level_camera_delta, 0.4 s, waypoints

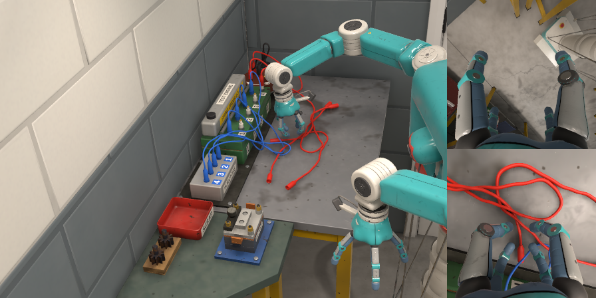R 143 1032 1649, 19 98 1, -68 14 -72, 40, tips 0 -27 124, 26 0 123, 0 26 123, -26 0 123. L 234 897 889, 0 100 1, 4 -1 100, 126, tips 0 73 123, 73 0 123, 0 -73 123, -73 0 123. Base. Camera 1881, -5 55 83, 100 9 0

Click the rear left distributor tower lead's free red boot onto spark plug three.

R498506500499500497501t500500499i500500500m500500500r499500500 L501500500499499500500 B500500500
